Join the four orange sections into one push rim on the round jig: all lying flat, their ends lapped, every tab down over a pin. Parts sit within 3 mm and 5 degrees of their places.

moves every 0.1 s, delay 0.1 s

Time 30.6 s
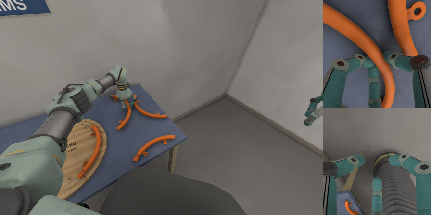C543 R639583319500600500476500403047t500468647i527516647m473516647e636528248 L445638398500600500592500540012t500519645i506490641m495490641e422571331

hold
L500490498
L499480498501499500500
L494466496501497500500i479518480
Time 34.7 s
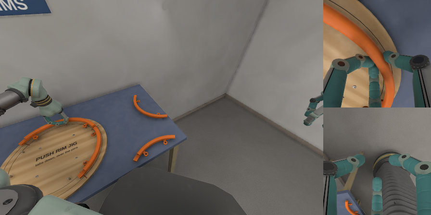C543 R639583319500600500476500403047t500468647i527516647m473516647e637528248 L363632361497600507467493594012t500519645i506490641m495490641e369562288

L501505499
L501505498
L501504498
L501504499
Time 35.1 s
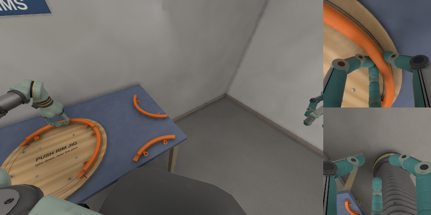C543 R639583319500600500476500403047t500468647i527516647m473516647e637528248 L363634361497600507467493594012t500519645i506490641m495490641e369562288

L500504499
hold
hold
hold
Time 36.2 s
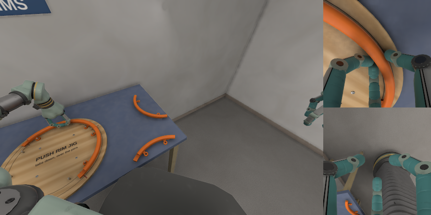C543 R639583319500600500476500403047t500468647i527516647m473516647e637528248 L363635362497600507467493594018t500523646i508489642m493489642e369563288

Lt500510501i515496504m483495504
Lt500506501i515497504m484497504
Li510498503
L501493499i506499501m495500501
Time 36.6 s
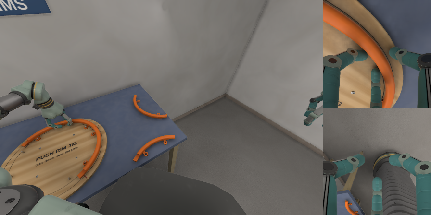C543 R639583319500600500476500403047t500468647i527516647m473516647e637528248 L363635362497600507467493594042t500531646i522485646m477485645e369563288

L501485499m497500501
L507473497
L518464495500499500500i501500500
L536462490500498500500
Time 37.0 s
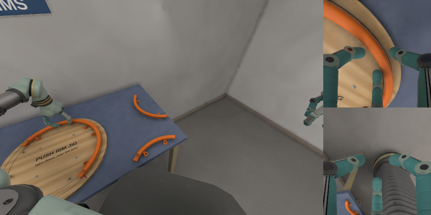C543 R639583319500600500476500403047t500468647i527516647m473516647e637528248 L364630361497600507467493594046t500531646i527484646m473485647e369562287

L556466486500497500500
L572473482499496499500
L580480480499496499500
L583486479498496499500
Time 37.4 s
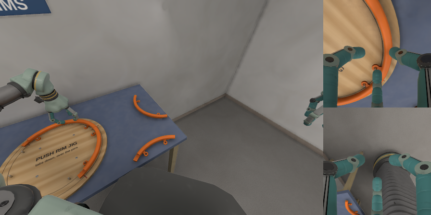C543 R639583319500600500476500403047t500468647i527516647m473516647e637528249 L385619356497600506463493593046t500531646i527484646m473485647e367558285

L584490479498496499500
L585493478498496499500
L585494479499496499500
L584496479499496499500
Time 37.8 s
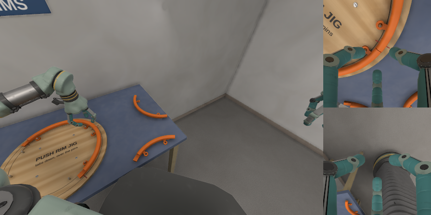C543 R639583319500600500476500403047t500468647i527516647m473516647e637528248 L413617349497600505459495591046t500531646i527484646m473485647e370561291

L584498479499496499500
L584500479498495499500
L584501479498495499500
L584503479498495499500
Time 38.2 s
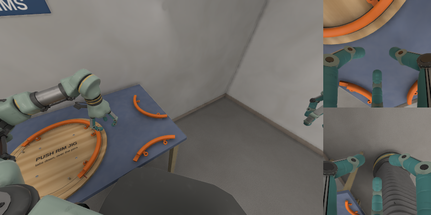C543 R639583319500600500476500403047t500468647i527516647m473516647e636528248 L437616343498600504455496589046t500531646i527484646m473485647e378566302

L583504479499496498500
L583507479499496498500
L583509479499496499500e569515544
L578512480499496499500e569507539
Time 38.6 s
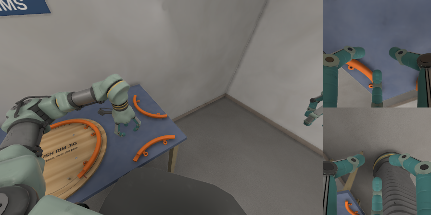C543 R639583319500600500476500403047t500468647i527516647m473516647e636528248 L468619336499600502450498587046t500531646i527484646m473485647e401574321

L570514482499497499500
L554517486499497499500
L537518490
L520515494
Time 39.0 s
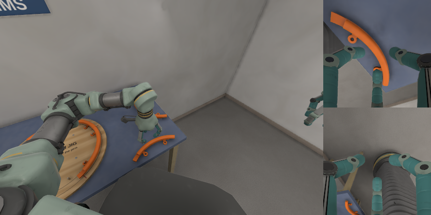C543 R639583319500600500476500403047t500468647i527516647m473516647e636528248 L488624331499600501447499585046t500531646i527484646m473485647e419577329

L508509497
hold
hold
hold
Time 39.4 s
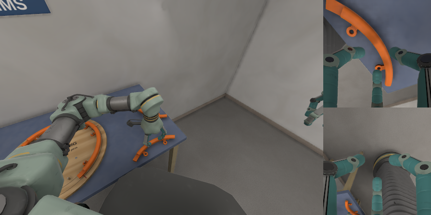C543 R639583319500600500476500403047t500468647i527516647m473516647e636528248 L491627330499600501447499585046t500531646i527484646m473485647e422579329

hold
L499499499
hold
L498500499
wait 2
L498499500
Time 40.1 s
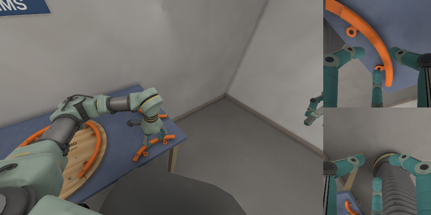C543 R639583319500600500476500403047t500468647i527516647m473516647e636528248 L491627330500600501447499585046t500531646i527484646m473485647e422579329

hold
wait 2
L499503499
L499508499
L499515499
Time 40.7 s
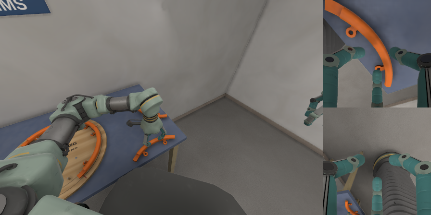C543 R639583319500600500476500403047t500468647i527516647m473516647e636528248 L490628330500600501447499585046t500531646i527484646m473485647e421579329

L498518499e498509496
L498519499499500499500e497507496
L499518499t500496500i497502500m504502500e497505497
L499515499t500489500i490506500m510506500
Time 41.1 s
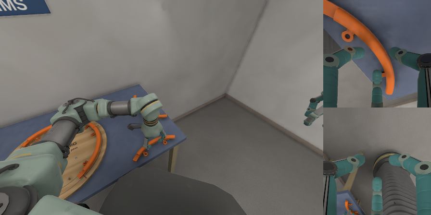C543 R639583319500600500476500403047t500468647i527516647m473516647e636528248 L490635330500600500447500585045t500530646i526485646m474485647e420583327

L499511499t500489500m511506500
L499506500t500488500i490506500m511506500
Lt500496498i495503497m506503497
Lt500486492i482511489m518511488
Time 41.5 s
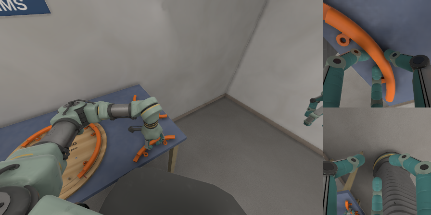C543 R639583319500600500476500403047t500468647i527516647m473516647e636528248 L490637330500600500447500585026t500521647i518488647m483489647e420584327

Lt500476484i471518477m528518476
Lt500472483i471519476m529519475
Lt500472483i478518480m522518480
Lt500472484i480518482
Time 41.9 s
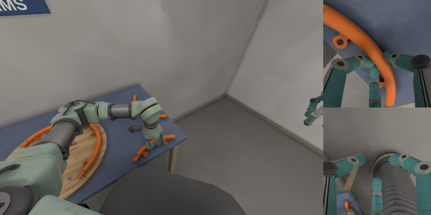C543 R639583319500600500476500403047t500468647i527516647m473516647e636528248 L490638330500600500447500585012t500520645i506490641m495490640e420584327

Lm521519482
hold
Lm521519481
hold
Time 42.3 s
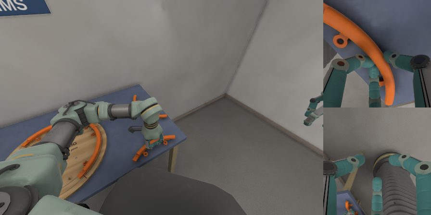C543 R639583319500600500476500403047t500468647i527516647m473516647e636528248 L490638330500600500447500585012t500519645i506490641m495490641e420584327

hold
L499491499
L499483499
L499470499
L499462499
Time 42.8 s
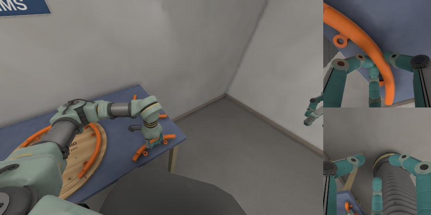C543 R639583319500600500476500403047t500468647i527516647m473516647e636528248 L490634330500600500447500585012t500519645i506490641m495490641e420582328

L499462499
L499469499
L499482499
L499491499
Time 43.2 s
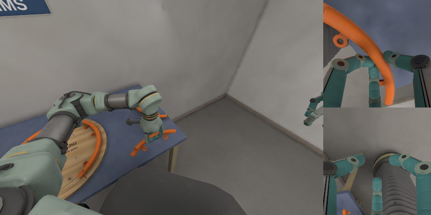C543 R639583319500600500476500403047t500468647i527516647m473516647e636528248 L490624330500600500447500585012t500519645i506490641m495490641e420576330

hold
hold
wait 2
B500503506
B499508517
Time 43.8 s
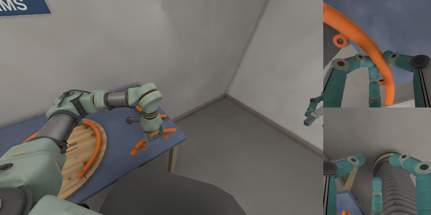C543 R638583319500600500476500403047t500468647i527516647m473516647e636528248 L490623330500600500447500585012t500519645i506490641m495490641e420575330

B497515530
B496521542
B495527553
B494531563
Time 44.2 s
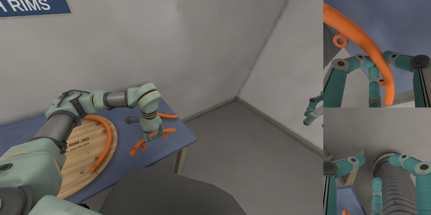C543 R638583319500600500476500403047t500468647i527516647m473516647e635528248 L489623330500600500447500585012t500519645i506490641m495490641e419575330

B493535570
B493537577
B492540581
B491541584
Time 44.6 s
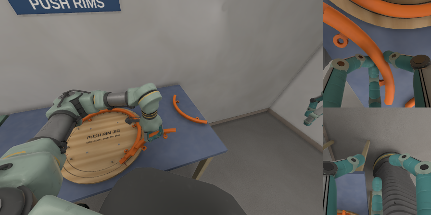C543 R638583319500600500476500403047t500468647i527516647m473516647e638528243 L490623330500600500447500585012t500519645i506490641m495490641e425575332

B491541583
B492539581
B492538577
B493535571
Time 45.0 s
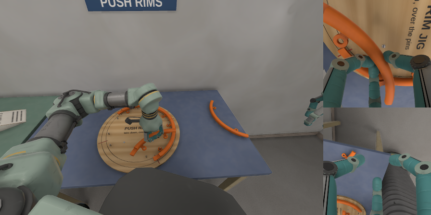C543 R639583318500600500476500403047t500468647i527516647m473516647e637528247 L490623330501600500447501585012t500519645i506490641m495490641e421575330

B494531563
B495526554
B496521543
B497515531
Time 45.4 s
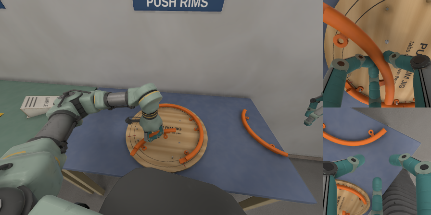C543 R639583319501600500476500403047t500468647i527516647m473516647e639528245 L491623330501600500447501585012t500519645i506490641m495490641e424575331

B499509519
hold
hold
hold
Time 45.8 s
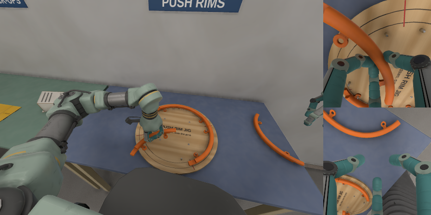C543 R639583319501600500476500403047t500468647i527516647m473516647e637528248 L491623330501600500447501585012t500519645i506490641m495490641e421575330

hold
hold
hold
hold
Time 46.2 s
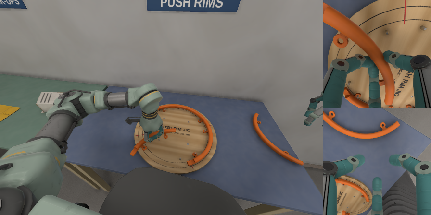C543 R639583319500600500476500403047t500468647i527516647m473516647e636528248 L490623330500600500447500585012t500519645i506490641m495490641e421575330

hold
hold
L497495507500497500500
L494492516501492501500
L488492533501485502500
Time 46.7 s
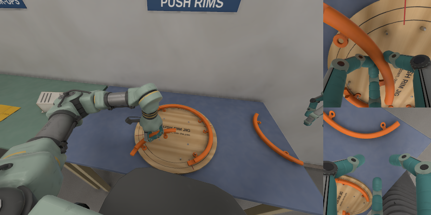C543 R639583319500600500476500403047t500468647i527516647m473516647e636528248 L490623330500600500447500585012t500519645i506490641m495490641e421575330

L484494546502479502500
L479499562502472503500
L477504571503468503500
L477509570503468503500
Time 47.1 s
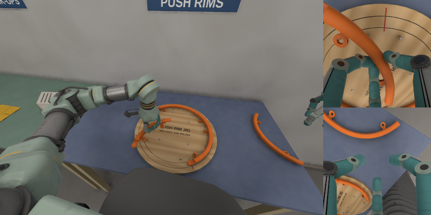C543 R639583319500600500476500403047t500468647i527516647m473516647e636528248 L486621344498600501430498572012t500519645i506490641m495490641e419572330

L479513561504472503500e509496504
L484516544503480502500
L490517528503487501500
L495512513
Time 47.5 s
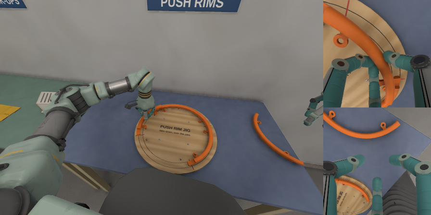C543 R639583319500600500476500403047t500468647i527516647m473516647e636528248 L479625365494600502411494545012t500519645i506490641m495490641e420570331

L497506505
hold
hold
hold
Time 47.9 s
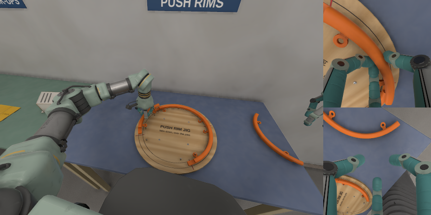C543 R639583319500600500476500403047t500468647i527516647m473516647e636528248 L478628369494600503408493540012t500519645i506490641m495490641e421572331

hold
L499500499
L499502499
L499504499499499499500
L499505499
L499506499
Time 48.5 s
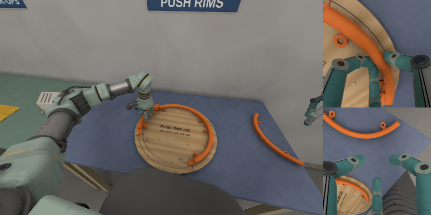C543 R639583319500600500476500403047t500468647i527516647m473516647e636528248 L478630369494600503408494539012t500519645i506490641m495490641e421573330

L499506499
L499506499
L499506499
L499506499
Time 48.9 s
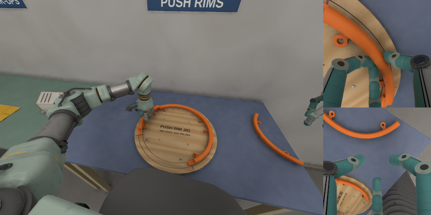C543 R639583319500600500476500403047t500468647i527516647m473516647e636528248 L478632369494600502408494539012t500519645i506490641m495490641e421574330

L499506499
L499506499
L499506499
L499506499
